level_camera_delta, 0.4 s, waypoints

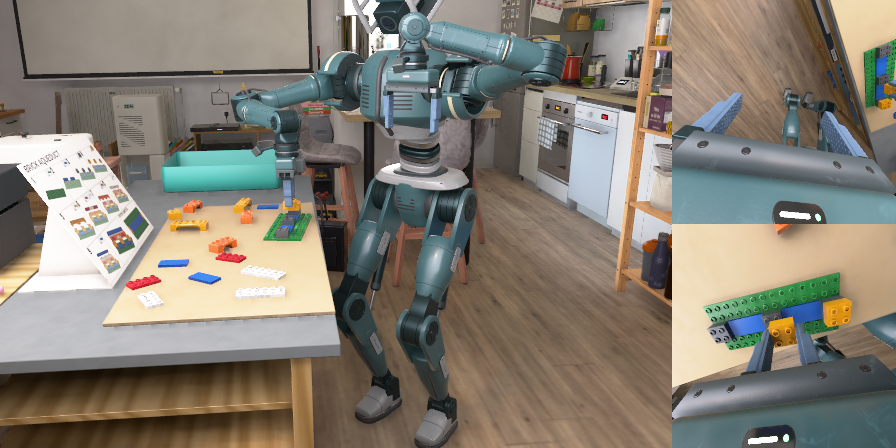R -130 408 1583, 2 100 0, 9 0 100, 31. L 166 185 1381, -1 100 0, -76 -1 65, 110. Base. Camera 487, 0 29 96, 100 2 0

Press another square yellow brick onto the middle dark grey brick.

R499515483500499500470 L500500500 B500500500
